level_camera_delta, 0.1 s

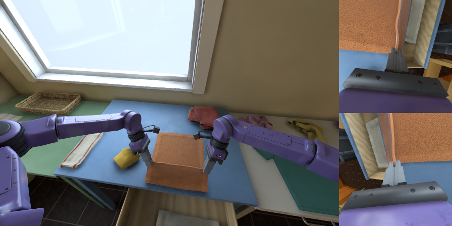R 159 540 246, -26 89 -38, 13 42 90, 4. L -93 541 281, 34 83 -44, -13 -42 -90, 3. Base. Head 9 41. Camera 1453, 0 66 75, 100 0 0

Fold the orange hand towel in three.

R502514517498499499502 L502514517498501503498
